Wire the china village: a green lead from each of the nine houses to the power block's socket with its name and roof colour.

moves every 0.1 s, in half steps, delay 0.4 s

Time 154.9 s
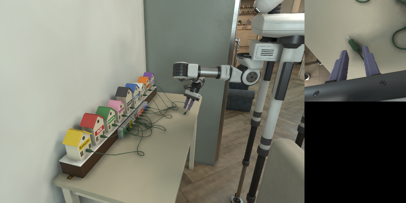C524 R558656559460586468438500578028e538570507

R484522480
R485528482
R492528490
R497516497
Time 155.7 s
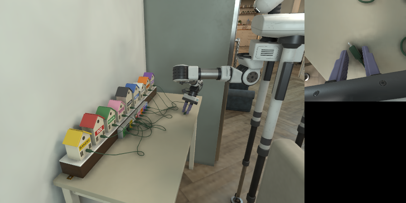C524 R556662556462587469437500578028e538573503

hold
hold
hold
hold
hold
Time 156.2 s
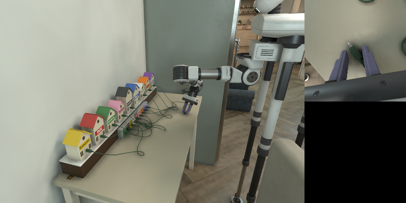C524 R555662556462587469437500578019e538573503

hold
R496472499e502476493
R487444500500504500500e503452484
R462434501500516500500
R432440501501530502500
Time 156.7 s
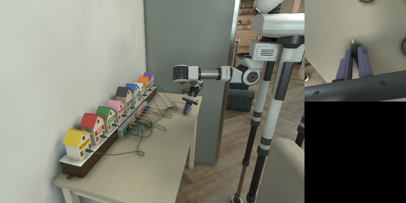C524 R555662556462587469437500578012e538573503

R401456502500540500500e516448437
R381466505500548500500e519450429
R374472505501554502500e522462431
R374474505501554502500e521472435
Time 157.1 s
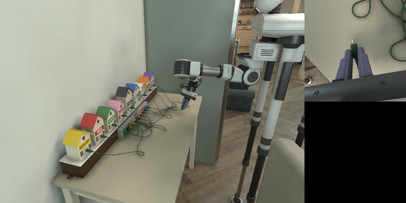C524 R547649556458587474447500585012e539562496

R372474505501554502500e521480439
R374476505501554502500e519488446
R379478505501552502500e514496461
R384480508501546502500e508504474
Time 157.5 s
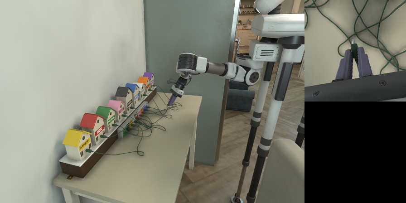C524 R521643557451587491482500598012e543553481

R400488511500536500500e499512492
R419496510502526499500e494518502
R437502514502514499500
R452506513501506502500
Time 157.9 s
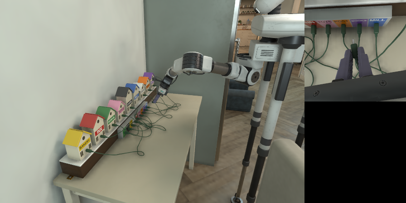C524 R497638558451587508516500599012e546552474

R474506509
hold
hold
hold
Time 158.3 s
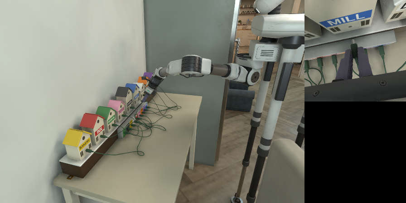C524 R479638561453587516532500595012e544556475

R492500503
R483500506
R483502506
R487500505
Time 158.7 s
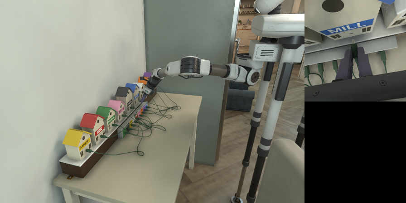C524 R478638561452586516532500595012e544557475

R489500504
R487498505
R483500506e496502512
R483502506e496502512
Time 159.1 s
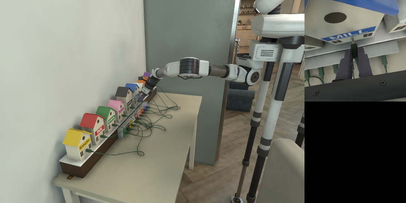C524 R476638562453586516532500595012e543558477

R481502507e497502510
R481502507
hold
R481502507
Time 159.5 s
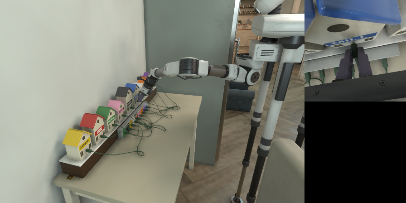C524 R473638563453587516532500595012e543559479

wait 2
R492502503
R500502500
R502502499
hold
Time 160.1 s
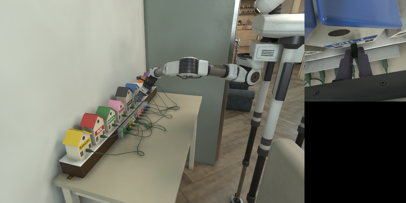C524 R473638563454587515532500595012e542559480

hold
hold
R503502501499500498516
hold
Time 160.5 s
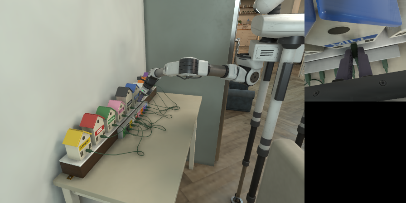C524 R473638563452586516532500595012e543558478

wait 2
R501496497500502500517
R513482495
R526466491
R541458485e520460472
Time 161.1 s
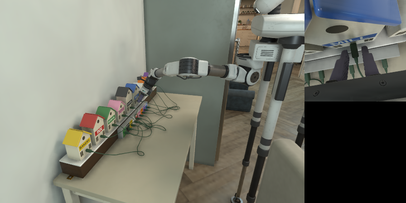C524 R474638563453587516532500595028e543558479

R555460480
R565466479e522486454
R566476476e521498452
R553486481
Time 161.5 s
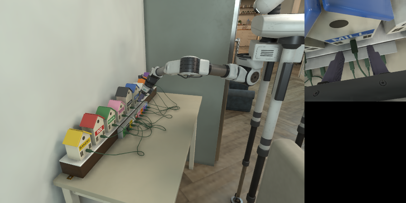C524 R477635562453587517533500594045e544556476

R538492488
R521496494
hold
hold
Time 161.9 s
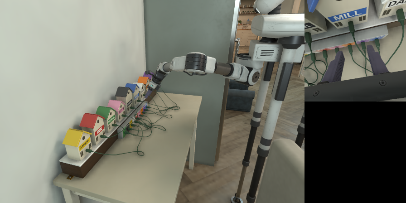C524 R491627557453586516533500594045e550550465

hold
hold
hold
hold
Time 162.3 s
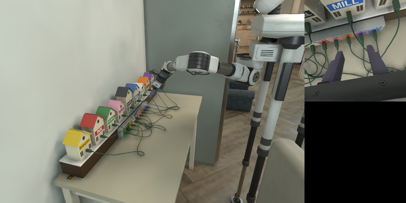C524 R495626556453587517533500594045e551549464

hold
hold
hold
hold
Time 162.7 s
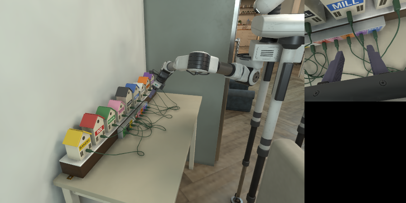C524 R495626556453587516533500594045e551549464

hold
hold
hold
hold
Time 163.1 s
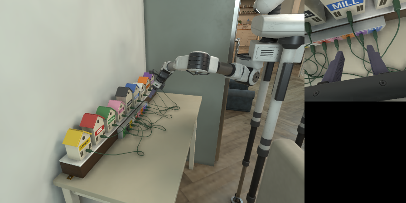C524 R495626556453587516533500594045e551549464

done
